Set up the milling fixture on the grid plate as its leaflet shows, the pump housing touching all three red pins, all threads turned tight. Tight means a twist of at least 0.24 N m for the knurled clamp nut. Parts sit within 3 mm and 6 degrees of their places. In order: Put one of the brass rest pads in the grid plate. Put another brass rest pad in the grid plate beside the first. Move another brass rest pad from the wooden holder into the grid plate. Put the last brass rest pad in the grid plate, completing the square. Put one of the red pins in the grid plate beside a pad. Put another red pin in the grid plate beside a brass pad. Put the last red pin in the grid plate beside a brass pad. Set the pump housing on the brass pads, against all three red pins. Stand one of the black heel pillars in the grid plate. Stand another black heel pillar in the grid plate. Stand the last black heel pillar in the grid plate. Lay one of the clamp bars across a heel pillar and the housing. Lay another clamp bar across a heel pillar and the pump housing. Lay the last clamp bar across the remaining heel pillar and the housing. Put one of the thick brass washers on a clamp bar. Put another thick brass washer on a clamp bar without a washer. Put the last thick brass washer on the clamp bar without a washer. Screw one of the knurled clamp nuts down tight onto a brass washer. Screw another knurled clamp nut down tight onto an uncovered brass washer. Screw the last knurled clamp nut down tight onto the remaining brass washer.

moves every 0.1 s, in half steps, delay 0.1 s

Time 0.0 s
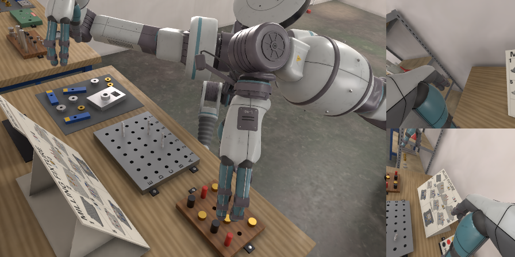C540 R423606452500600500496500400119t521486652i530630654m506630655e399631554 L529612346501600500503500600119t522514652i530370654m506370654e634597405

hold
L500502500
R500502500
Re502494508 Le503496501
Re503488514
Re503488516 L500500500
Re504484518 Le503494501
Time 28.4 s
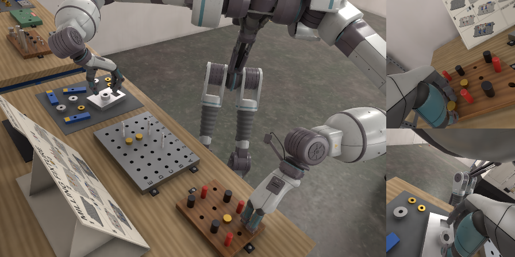C540 R432672502501600501584498555048t521524653i534592655m509592654e413605591 L564680371499600498562503578019t521466653i534426655m509428654e688615436

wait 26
Lm499504498
hold
hold
hold
hold
hold
hold
hold
hold
hold
hold
hold
hold
L500480500
L498456501
L488430508t501491498
L475420517t500497500e491462482
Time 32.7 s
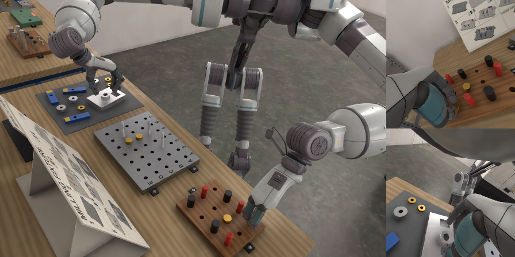C540 R432672502501600501584498555048t521524653i534592655m509592654e413605591 L564674371499600497562503578002t523454650i533431653m508431652e688613436

L454424529500502500500i500501500e478464473
L435438540t499507503i501498502m501498503e462476467
L421460552502504499500t499504503i501500502m501500503e447492464
L411472554t499501502i500501501m501501502e434498461
L410488557t500496501i500505500m500505500e428506462
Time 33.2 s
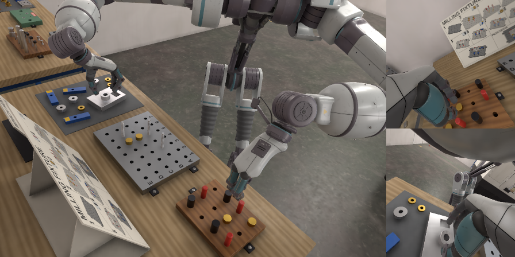C540 R432672502501600501584498555048t521524653i534592655m509592654e413605591 L548657382499600498564503577006t522457653i534431655m509430655e680606429

L410496557499504498500t500495500m500505500e423510466
L410504557t500495500i500503500e420514468
L408508558500504500500t500498500i500501500m500501500e417516471
L410514557t500495498i499503499m500503498e414520475
L409512555500502500500t501491497i499505498m499505498e412518478
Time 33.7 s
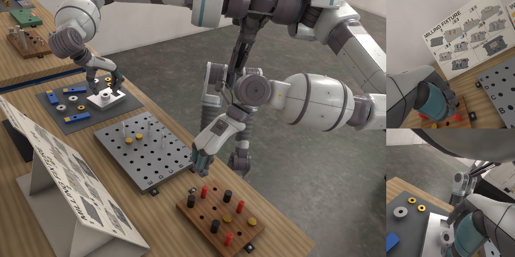C540 R432672502501600501584498555048t521524653i534592655m509592654e413605591 L524658397500600497566502575000t522451653i534435655m509435655e660609420

L410516557502504499500t501489496i499506498m499505497e409520482
L411514559t500496499i500502499m500502499e409520486
L411516559500504500500t500499500i500501500m501500500e406520490
L410516557m500500501e406518494
L412520556500502500500m500501500e406520499
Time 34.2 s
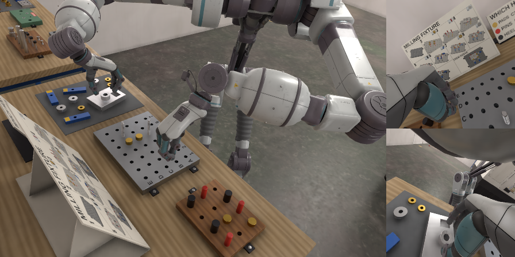C540 R432672502501600501584498555048t521524653i534592655m509592654e413605591 L500662413500600498568501573000t522450653i534436654m509437654e635614415

L414524553500502500500e411520503
L429534546500504500500m500501499e424524508
L444538536t500497499e443526510
L468540522e468526511
L486536509e489520510
